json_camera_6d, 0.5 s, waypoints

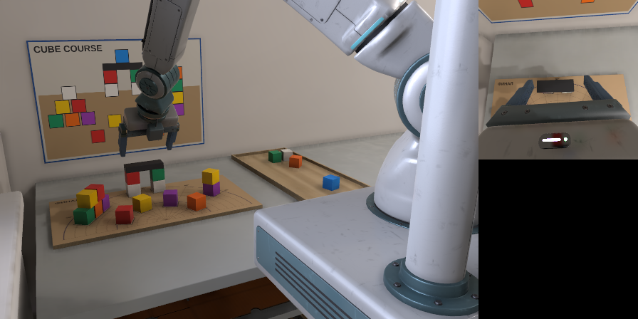R -222 -29 1007, -27 61 75, 89 -15 44, 102. Base. Camera 382, -1 -96 -29
{"arm": {"position": [-0.222, -0.029, 1.007], "rotation": [-0.375, -0.780, 0.501, 0.888, -0.147, 0.435], "gripper": 0.102}, "base": [0.000, 0.000, 0.000]}

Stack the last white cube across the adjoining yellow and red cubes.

{"arm": {"position": [-0.086, -0.051, 1.109], "rotation": [-0.792, -0.508, 0.337, 0.550, -0.356, 0.756], "gripper": 0.102}, "base": [0.000, 0.000, 0.000]}
